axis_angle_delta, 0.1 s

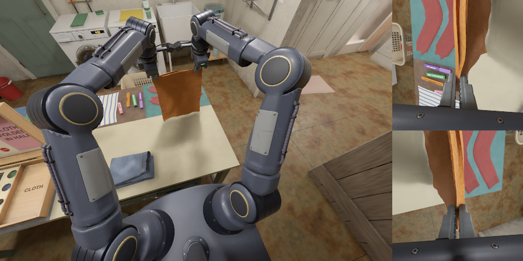R 645 -197 1161, 38 0 -93, 93 0 38, 4. L 645 5 1160, 38 0 -93, -93 0 -38, 5. Base. Head -16 56. Camera 44 -21 1556, 54 -16 -83, -28 -96 0

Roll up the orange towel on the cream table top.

right position: -2.5 -0.2 -1.9; rotation: -0.54 -0.36 -0.76 0.4; gripper: 0.0
left position: -2.6 0.2 -1.9; rotation: 0.99 -0.14 0.04 0.4; gripper: 0.3
base: 0.0 0.0 0.0
